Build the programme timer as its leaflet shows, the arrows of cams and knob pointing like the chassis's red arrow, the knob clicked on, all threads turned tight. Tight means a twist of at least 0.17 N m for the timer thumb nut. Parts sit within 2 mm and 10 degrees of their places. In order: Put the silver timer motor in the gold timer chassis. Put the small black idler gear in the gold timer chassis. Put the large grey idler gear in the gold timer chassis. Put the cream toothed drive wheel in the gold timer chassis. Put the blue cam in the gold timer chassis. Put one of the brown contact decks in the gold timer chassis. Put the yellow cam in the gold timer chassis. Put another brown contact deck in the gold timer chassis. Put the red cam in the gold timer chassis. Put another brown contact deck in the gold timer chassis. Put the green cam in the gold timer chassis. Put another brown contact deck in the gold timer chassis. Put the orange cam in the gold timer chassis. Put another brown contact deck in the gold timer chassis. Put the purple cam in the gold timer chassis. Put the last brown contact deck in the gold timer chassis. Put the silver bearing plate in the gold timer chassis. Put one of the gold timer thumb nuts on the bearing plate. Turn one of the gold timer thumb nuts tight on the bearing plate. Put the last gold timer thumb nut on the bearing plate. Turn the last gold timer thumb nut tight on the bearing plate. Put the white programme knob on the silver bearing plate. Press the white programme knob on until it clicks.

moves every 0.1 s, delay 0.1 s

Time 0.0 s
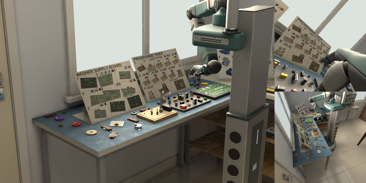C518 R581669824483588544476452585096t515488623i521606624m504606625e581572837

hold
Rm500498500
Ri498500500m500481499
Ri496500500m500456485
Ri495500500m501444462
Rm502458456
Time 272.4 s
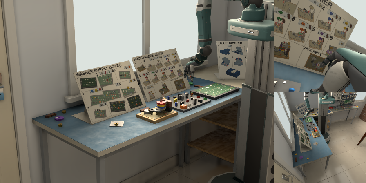C518 R581684892484599494462500593052t515501624i515593626m507544574e602545873

R500500512501498498500t500505500i500496500
R504501526502496494500
R520502535505493489500i500496500
R536504539507490486500
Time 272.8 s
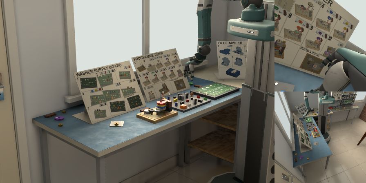C518 R583684899490599496458500591047t515505624i515589626m507544574e604544874

R541507544508489485500t500506500i500494500m500500498
R535509549508490486500t500501500i500499500m499500500
R516509557506493490500t500506500i500495500m500500499
R496509562503496495500t500498500i500501500m500500501
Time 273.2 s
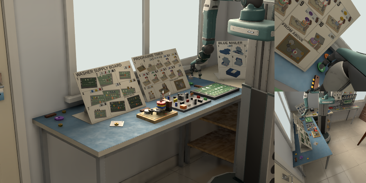C518 R598688922512599507445500583041t515508624i515585626m506544574e617549881

R486508562502498497500i500501500
R485507558502499498500t500497500
R488505545502499499500
R491504530
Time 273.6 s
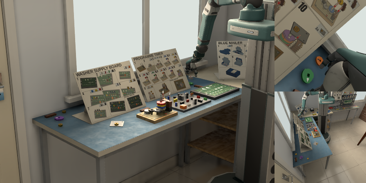C518 R593691944515598510443501582043t515507625i515586626m506544574e619557882

R494502515
hold
hold
hold
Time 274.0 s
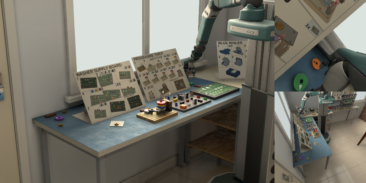C518 R591692950515598510442500582043t515507625i515586626m506544574e619563882

R500511499502497498500
R500522499503494496500t500504500i500496500m500500499
R500530498504492495500t500503500i500498500m499500500
R499532498505491495500t500504500i500497500m500500499
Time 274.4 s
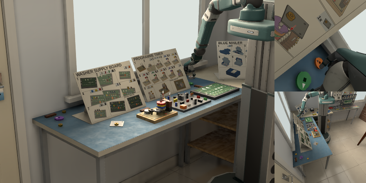C518 R591700950519597515437500577040t515509625i515584626m506544574e620572880

R500529498505492495500t500499500i500501500m500500501
R500522498504494496500t500499500
R500512499502496498500t500499500i500501500
hold
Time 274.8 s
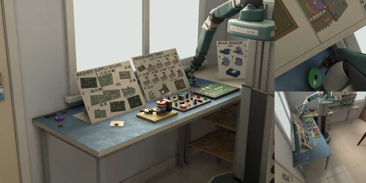C518 R592709949522595521430500571040t515509625i515584626m506544574e620582877

R500500500
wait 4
R501500501
hold
R500500500
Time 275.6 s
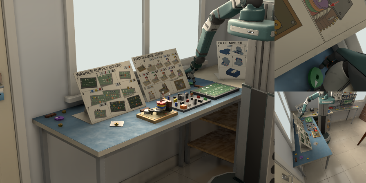C518 R592709949522595522429500571040t515509625i515584626m506544575e621583877

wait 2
Rt500504500i500496500
hold
Rt500504500i500496500
Rt500504500i500495500
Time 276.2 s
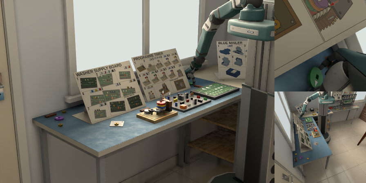C518 R592709949522595522429500571036t515512625i515581626m506544575e621584876

Ri500495500
Rt500503500i500495500
Rt500504500i500494500
Rt500501500i500498500
Rt500502499i500497499m500500498
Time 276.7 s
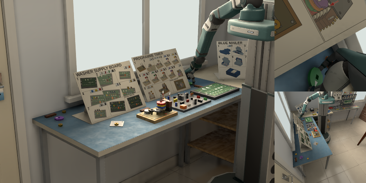C518 R592709949522595522429500571030t515515625i515576626m506544575e621584876

Rm500500497
R500500500499503502500t500505500i500496500m500500497
R501499500496508505500m500500497
R501499501493513508500
R501499502492517511500
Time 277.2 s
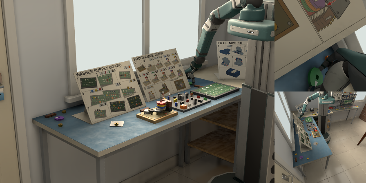C518 R592709949520596518433500574030t515515625i515576626m506544571e621583877

R501499502492519512500
R502500501493519512500
R502500501494519512500
R503500501495519513500
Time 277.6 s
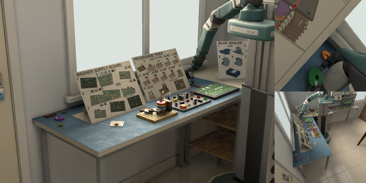C518 R592709950507600504455500589029t515516625i515576626m506544570e622584877

R503500501496519513500
R503500500497519514500
R502500499498517512500
R501500500498513510500
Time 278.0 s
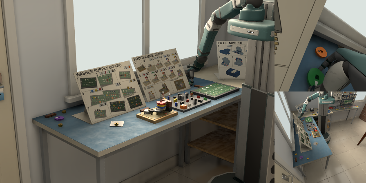C518 R592709950487599498482499598029t515516625i515576626m506544570e624584878

R501501500499508506500
hold
hold
hold
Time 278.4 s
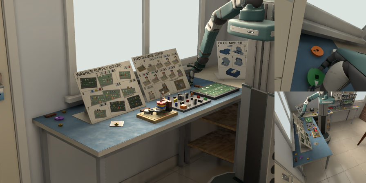C518 R592709950477597499495500600029t515516625i515576626m506544570e624584878

Rt500502500i500498500
Rt500499500i500499500
Rt500498500i500502500
Rt500496500i500504500
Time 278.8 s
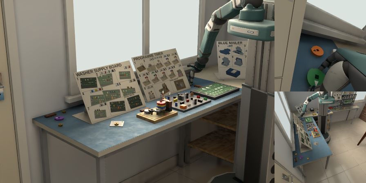C518 R592709949477597499495500600031t515515625i515576626m506544570e624584878

Rt500493500i500509500m500500501
Rt500496500i500506500m500500503
Rt500499499
Ri501499499m500500503
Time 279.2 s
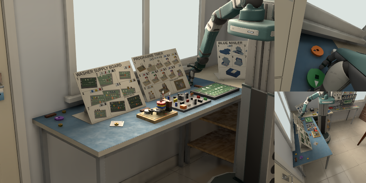C518 R592709949477597499495500600039t515509625i515584626m506544572e624584878

hold
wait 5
R499500499500498499500t501499500i500502500
R499500499500496497500
hold
